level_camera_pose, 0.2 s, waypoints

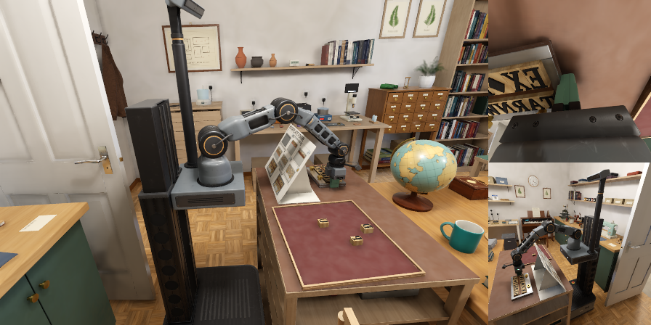R 425 553 1026, 1 100 -1, 8 -1 -100, 0. Base. Camera 574, -1 38 93, 100 3 0
R606638506501600499508499400000 B500500500

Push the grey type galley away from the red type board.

R606637511501600500507500400000 B500500502
